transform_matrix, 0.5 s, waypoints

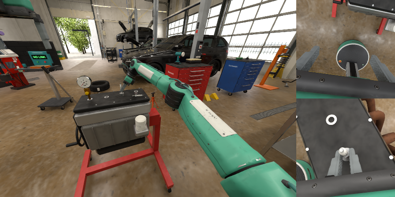R 849 -60 48, 15 55 -82, 96 -27 -1, 16. L 614 237 337, 0 0 -100, 0 -100 0, 110. Camera 142 -28 335, 84 -28 -47, -32 -95 0
right matrix: 0.223 0.963 0.150 0.849 0.788 -0.268 0.554 -0.060 0.574 -0.005 -0.819 0.048; gripper: 0.016
left matrix: 1.000 0.001 -0.002 0.614 0.001 -1.000 -0.001 0.237 -0.002 0.001 -1.000 0.337; gripper: 0.110

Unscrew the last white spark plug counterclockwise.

right matrix: 0.476 0.815 0.331 0.845 0.669 -0.580 0.466 -0.065 0.572 0.000 -0.821 0.052; gripper: 0.037
left matrix: 1.000 0.000 -0.002 0.614 0.000 -1.000 0.001 0.236 -0.002 -0.001 -1.000 0.337
